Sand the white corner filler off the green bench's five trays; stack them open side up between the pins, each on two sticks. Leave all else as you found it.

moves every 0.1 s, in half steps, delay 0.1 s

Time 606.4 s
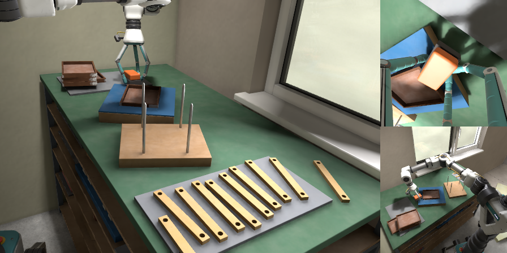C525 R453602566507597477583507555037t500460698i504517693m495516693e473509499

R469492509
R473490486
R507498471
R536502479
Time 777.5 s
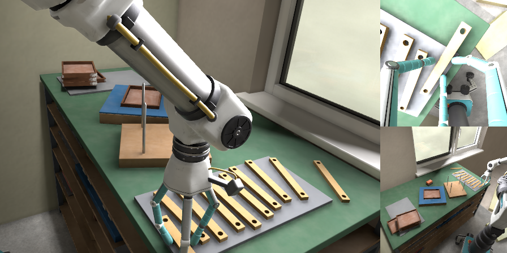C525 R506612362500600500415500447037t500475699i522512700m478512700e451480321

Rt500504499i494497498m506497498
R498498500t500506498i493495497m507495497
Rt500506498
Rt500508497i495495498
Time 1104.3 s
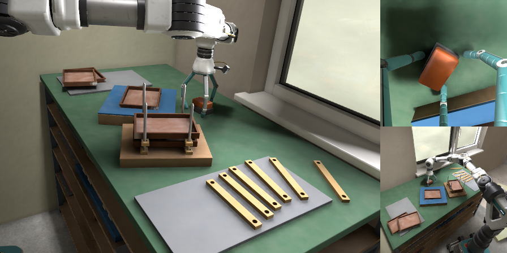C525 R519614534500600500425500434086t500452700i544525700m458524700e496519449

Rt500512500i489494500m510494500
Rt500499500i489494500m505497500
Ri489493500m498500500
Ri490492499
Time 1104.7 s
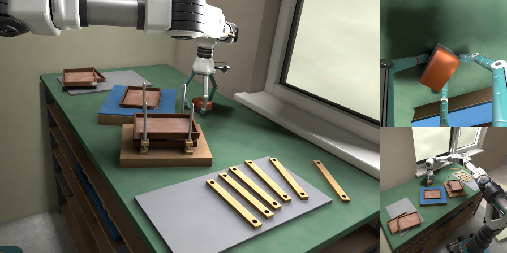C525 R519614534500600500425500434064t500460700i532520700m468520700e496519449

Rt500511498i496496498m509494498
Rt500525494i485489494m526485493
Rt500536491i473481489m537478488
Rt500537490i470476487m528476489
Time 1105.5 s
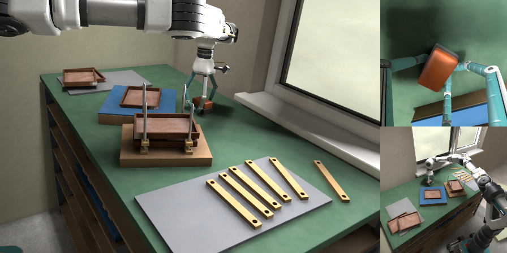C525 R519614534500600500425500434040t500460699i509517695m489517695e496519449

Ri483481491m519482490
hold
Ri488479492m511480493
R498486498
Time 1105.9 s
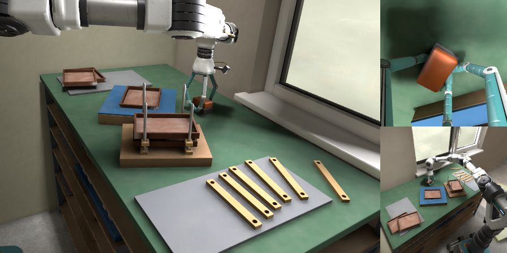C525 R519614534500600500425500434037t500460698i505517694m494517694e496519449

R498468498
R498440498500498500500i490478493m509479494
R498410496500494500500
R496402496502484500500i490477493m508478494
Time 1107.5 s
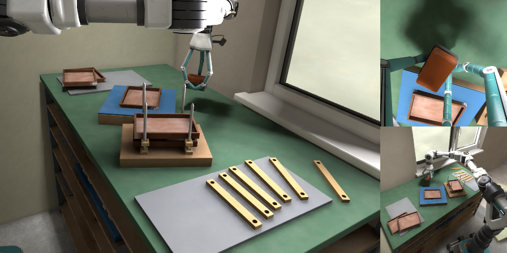C525 R513593536496600504484504401037t500459698i505516694m494516694e497515445

R472496506504454504500i494474493m505476494
R472496506504452502500
R473496508504452502500
R471496509502452502500i495474493m504475494
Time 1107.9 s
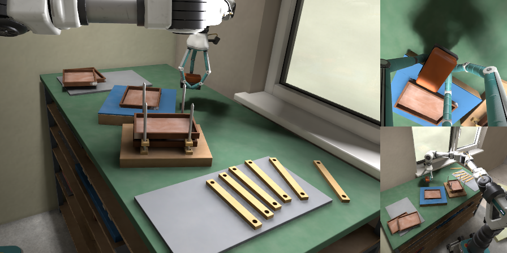C525 R508593538493600505510506401037t500459698i506516694m494515694e497515445

R471496509502452504500
R474512506502458504500
R482536504502468502500i496474494m503475495
R488552501502480502500
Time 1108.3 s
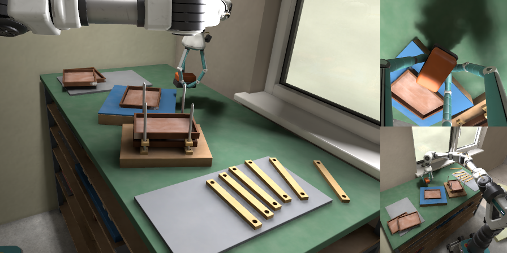C525 R504593540490599504537507407036t500459698i506515694m494515694e496516447

R494552501
R496536500
R498518498
Ri497474494m502475495
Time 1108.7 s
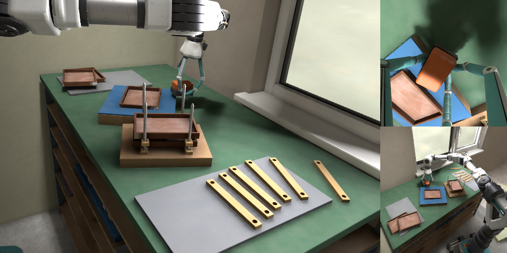C525 R502602540489599504545508411036t500459698i506515694m493515695e496518449

hold
hold
hold
R480496524500486500500i498474494m501475495
R462494548500474502500
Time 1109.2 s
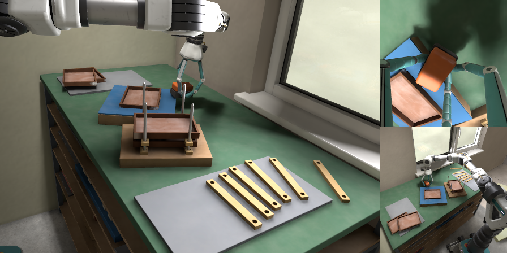C525 R502603540489599504545509411036t500458698i506515694m493515695e496518449

R447496553498474502500
R447496535
R457498494i499473494m500475495
R476500462502500500500
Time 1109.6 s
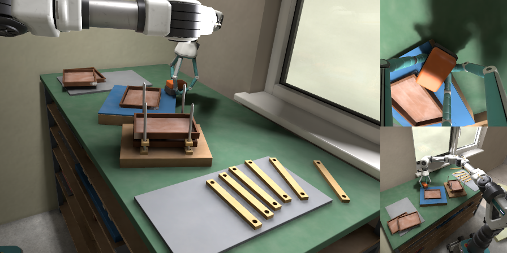C525 R496603547488599502555508417036t500458698i506515694m493514695e494522456

R524498452502514498500
R560494456502526498500
R564492472502526498500i500473495m499475496
R541494486
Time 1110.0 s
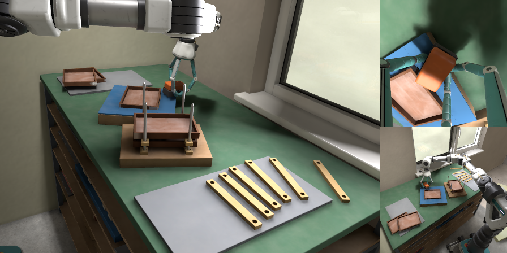C525 R497603542489599503551508414036t500458698i506514694m493514695e496519450

hold
R502496498
Ri501474495m498475496
hold
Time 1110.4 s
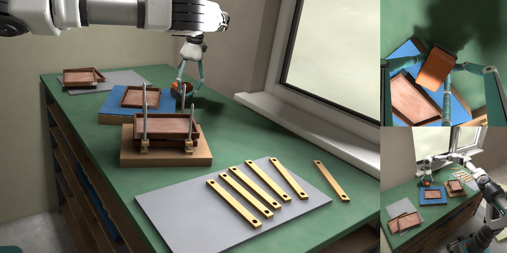C525 R503603540489599504544509411036t500457698i506514694m493514695e496518449

R489496511500492500500
R471496537498478504500
R454496548498472504500
R442496543
R449496509
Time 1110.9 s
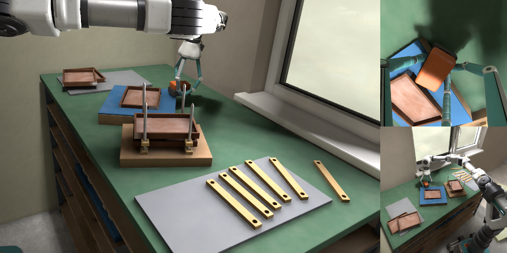C525 R499603545487599503552509415036t500457698i506514694m493514695e495521454

R463498467
R492500461
R519496490
R520492522500498502500
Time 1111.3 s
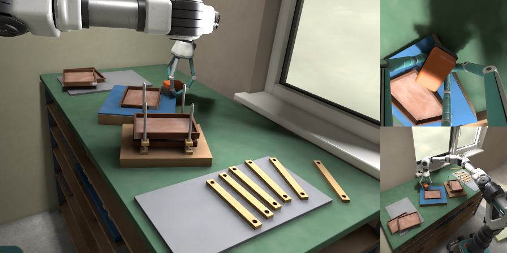C525 R494603544488599502555509417036t500457698i506514694m493514695e495520453

R497492532
R474496506
R471500466
R494500460
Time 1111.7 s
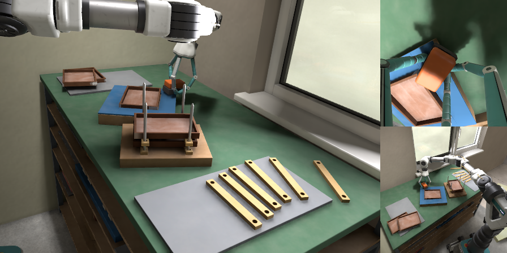C525 R494603547487599502556509418036t500457698i506514694m493514695e494522456

R519496490
R518492520
R497492532
R475496508
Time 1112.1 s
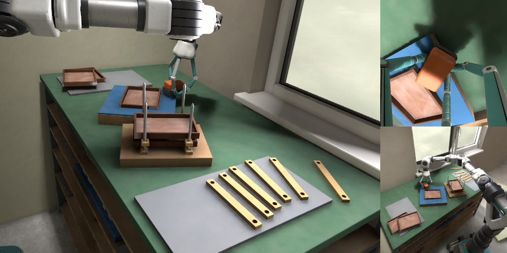C525 R496603545487599502556509417036t500457698i506514694m493514695e495521454

R471500468
R495500462
R519496490
R518492520
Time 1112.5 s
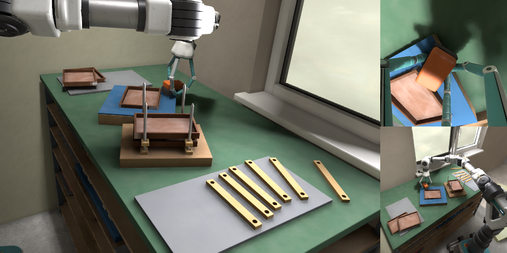C525 R494603544487599502555509417036t500457698i506514694m493514695e495520453

R497492530
R474496506
R473500466
R495500462
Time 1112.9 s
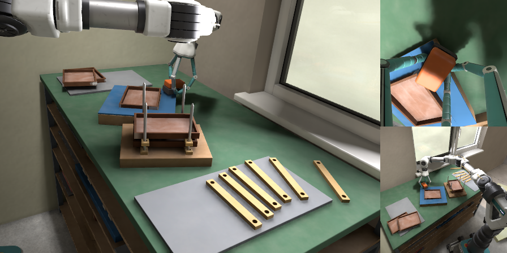C525 R494603547487599502556509418036t500457698i506514694m493514695e494523456

R519498490
R518492520
R497492530
R474496506
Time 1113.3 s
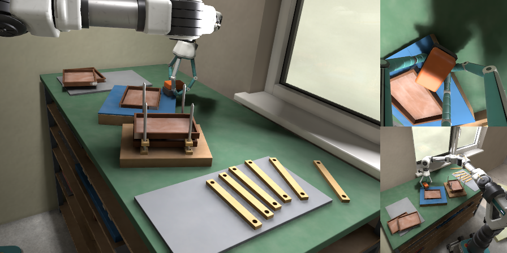C525 R496603545487599502556509417036t500457698i506514694m493514695e495521454

R473498468
R495500462
R519496490
R518494520
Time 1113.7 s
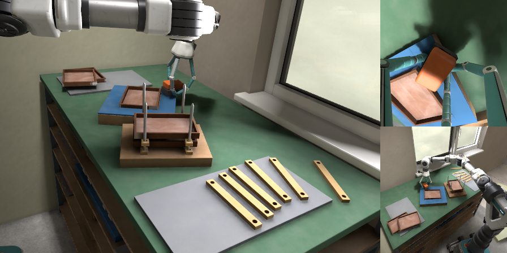C525 R494603544487599502555509417036t500457698i506514694m493514695e495520453

R497492532
R474496506
R473500466
R494500460
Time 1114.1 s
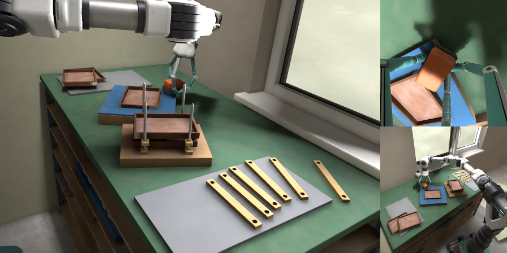C525 R494603547487599502556509418036t500457698i506514694m493514695e494523456

R519496490
R518492522
R497492532
R474498506
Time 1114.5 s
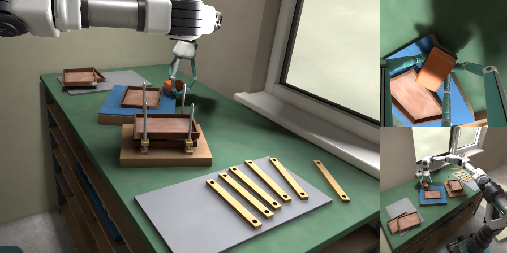C525 R496603545487599502556509417036t500457698i506514694m493514695e495521454

R473500466
R494500460
R519496490
R518492520
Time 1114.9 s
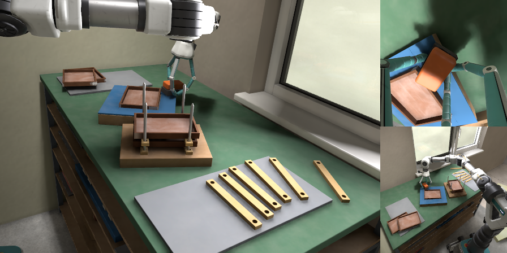C525 R494603544487599502555509417036t500457698i506514694m493514695e495520453

R497492532
R474496506
R473498468
R495500462
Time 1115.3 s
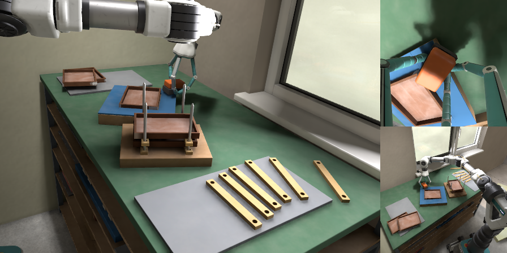C525 R494603547487599502556509418036t500457698i506514694m493514695e494523456

R519496490
R518494520
R497492530
R474496506
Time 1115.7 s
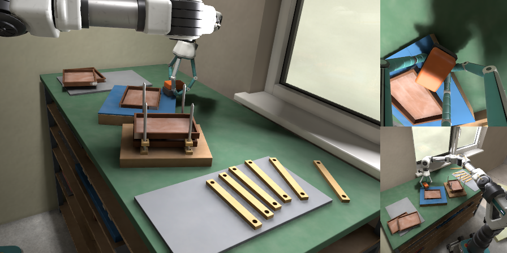C525 R496603545487599502556509417036t500457698i506514694m493514695e495521454

R473500468
R495500462
R519498490
R518492520
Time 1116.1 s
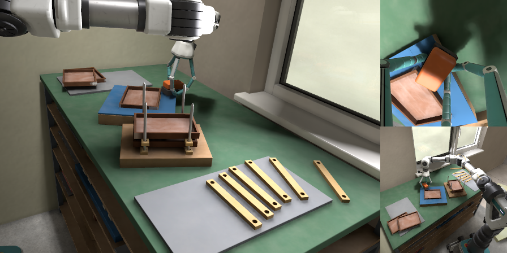C525 R494603544487599502555509417036t500457698i506514694m493514695e495520453

R497492530e491522537
R474496506
R473498468
R495500462
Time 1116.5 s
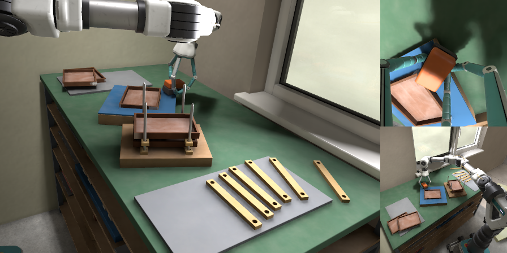C525 R494603547487599502556509418036t500457698i506514694m493514695e494522456

R519498490
R518492520
R497492530
R474496506
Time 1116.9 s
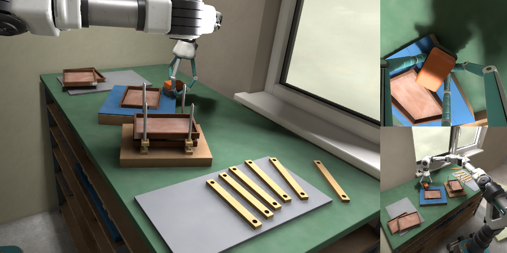C525 R496603545487599502556509417036t500457698i506514695m493514695e495521455

R473500468
R503500447502508498500
R544496452502522496500
R562492470502526496500
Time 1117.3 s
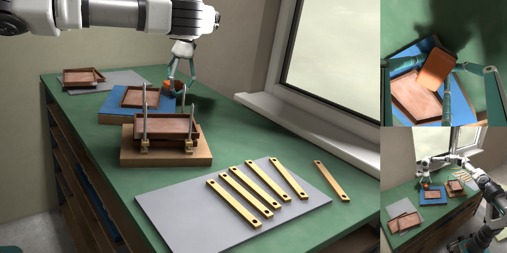C525 R494603544487599502555509417036t500457698i506514694m493514695e495520452

R553492487
R528496496500510498500e500512504
hold
hold
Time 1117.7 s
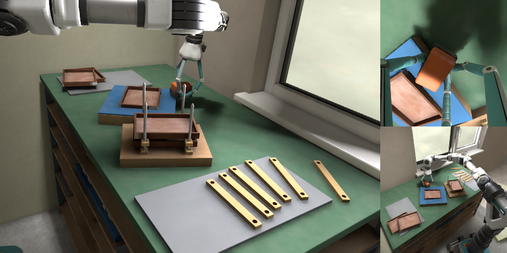C525 R502603540489599504545509411036t500457698i506514695m493514695e496517449

R498494498
R494494501500498500500
R482496522498486504500
R466496545499474506500
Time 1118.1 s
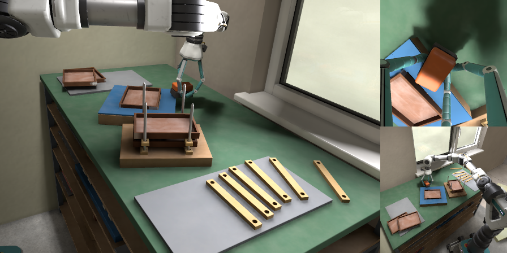C525 R503603540490599504545508411036t500457698i506514694m493514695e496518449

R450496547499476506500
R442496529
R455498488
R474500458500498500500
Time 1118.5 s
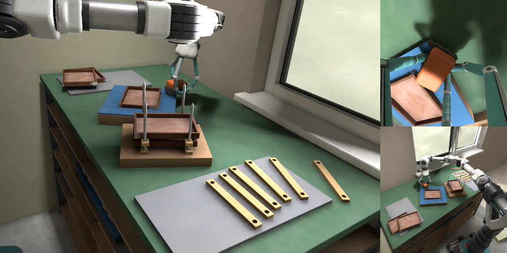C525 R496603547486599501555509417036t500457698i506514695m493514695e494523456

R510498475
R527494508
R511492529
R484496524
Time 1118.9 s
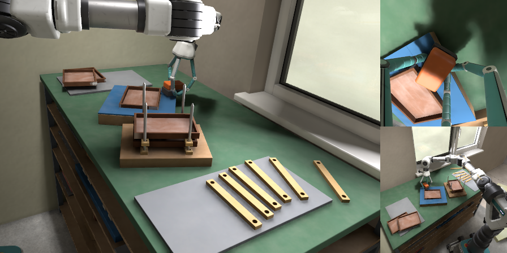C525 R495603544486599501555509417036t500457698i506514694m493514695e495522454

R471498487
R478500458
R508498473
R523494508
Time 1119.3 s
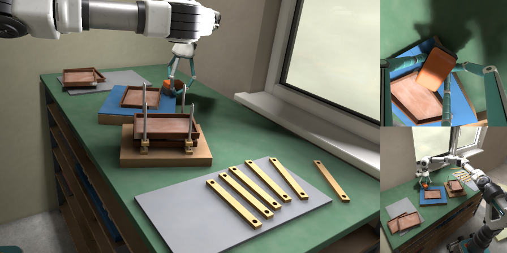C525 R494603545487599501555508417036t500458698i507514695m493514695e495522454

R511492529
R488494525
R473498492
R481500464502502498500
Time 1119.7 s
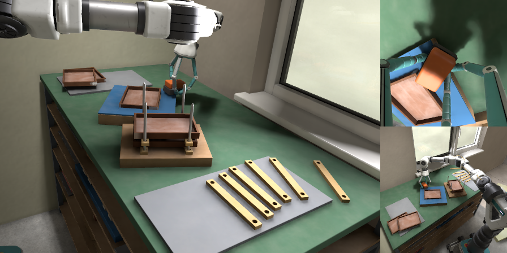C525 R495603547486599501555509417036t500457698i506514695m493514695e494524457

R524498452502514496500
R558494457504526496500
R562492472504524496500
R541494484502516498500
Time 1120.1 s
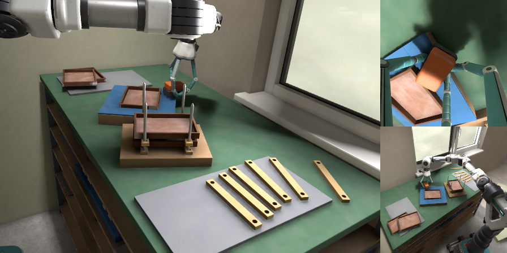C525 R497603542488599503550508414036t500457698i506514694m493514695e496519451

R513496493500506498500
hold
hold
hold
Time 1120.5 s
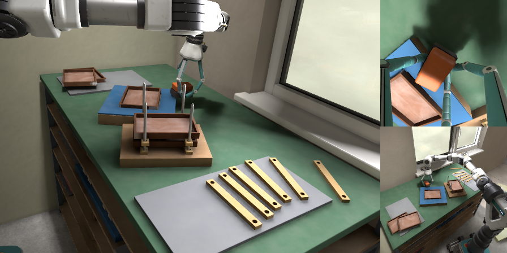C525 R503603540490599504544508411036t500457698i506514694m493514695e496518449

R488486505500494500500
R475476512500488498500
R456466526500480498500
R437466536500472496500
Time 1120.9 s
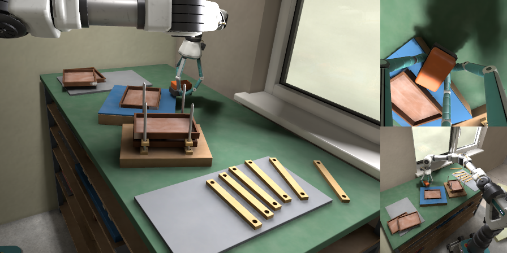C525 R501601542490599503548508412036t500457698i506514695m493514695e496518450

R424472547498464496500
R413482556498460496500
R409488560498458496500
R407492563500456496500
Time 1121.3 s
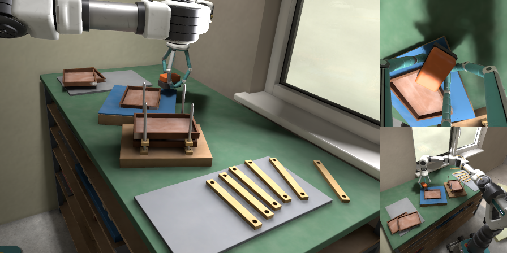C525 R489597550491600501564506424036t500457698i506514694m493514695e494524457

R409494560500456496500
R409500554499456494500e463532580
R413508542499460494500
R422516527500464496500
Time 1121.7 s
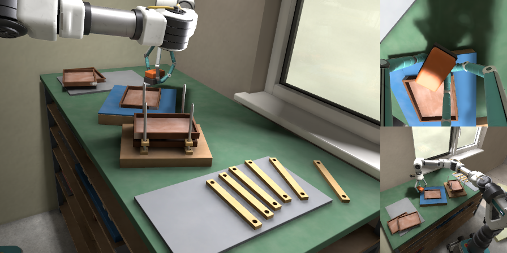C525 R474597559494600498581504442036t500457698i506514694m493514695e489531470

R441522509500472498500
R458524498500480498500
R475518492500488500500
hold
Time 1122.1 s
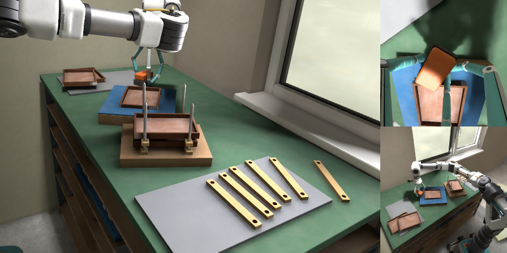C525 R465601562496600497589502455036t500457698i506514694m493514695e486533476

hold
Rt500539490i501475496m498475495
hold
hold
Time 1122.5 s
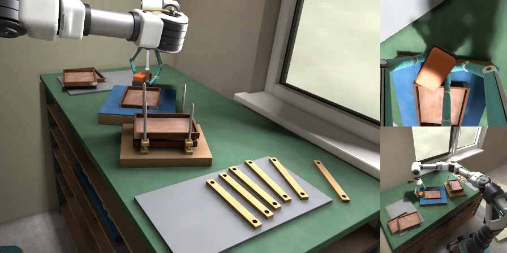C525 R464602561496600497590502457036t500458698i506514695m492514695e486534476

R534494503498506500500
R569494508496512500500
R599494511494516503500
R603494509492518503500
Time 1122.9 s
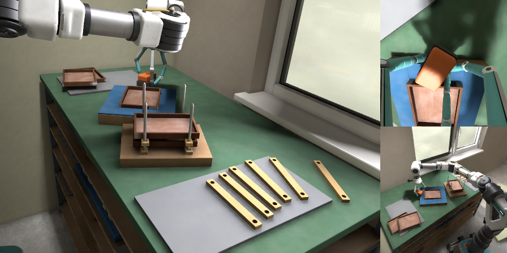C525 R471602562496600495588502453036t500457698i506514695m492514695e485534476

R579494487
R543494466
R489498463
R452502478
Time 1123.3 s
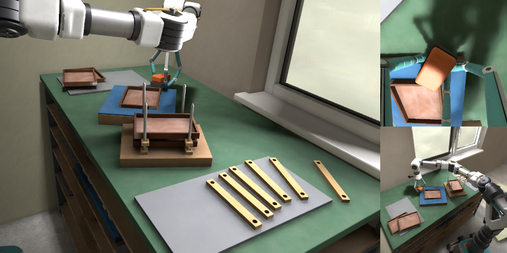C525 R483602560494600492585501448036t500457698i506514695m492514695e486533476

R468502505
R510494523i496477494m495475497
R537490511
R529492487
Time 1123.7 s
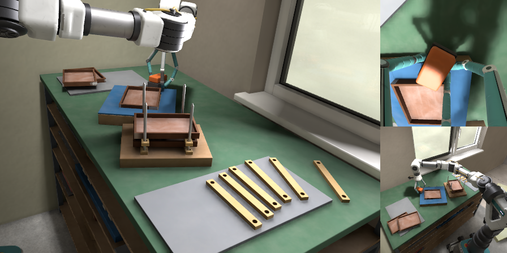C525 R480602561494600493585501448037t500457698i509513695m492513695e486533476

R492500473
R462502477
R474500504
R506494522
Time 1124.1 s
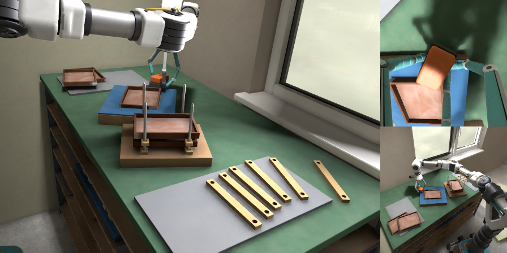C525 R480602559494600493585501448036t500456698i510512695m494513695e487532474

R527490510
R521492488
R490498473
R462502479
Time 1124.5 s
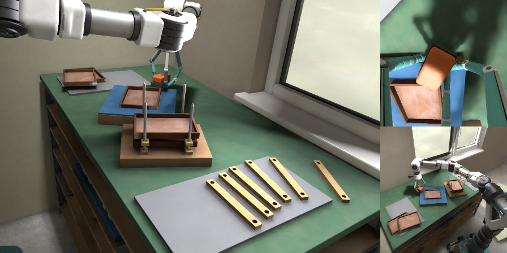C525 R483602560494600492585501448037t500457698i509513695m492513695e486533476

R474500504
R504496522i495476494m495476496
R527490510
R523492488
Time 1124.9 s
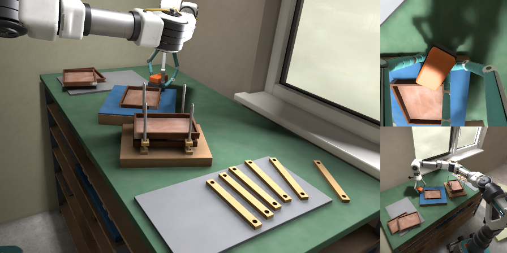C525 R481602561494600493585501448037t500457698i508513695m492513695e486533476

R490498473
R462502479
R474500504
R506496520
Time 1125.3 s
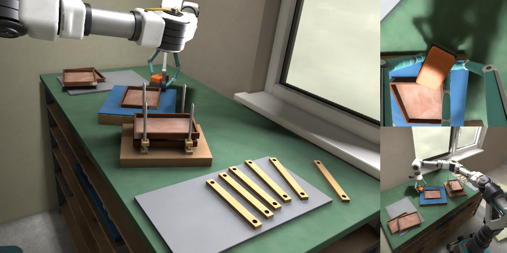C525 R480602559494600493585501448037t500456698i509512695m492513695e487533474

R527490510
R521492488
R488498475
R462502479
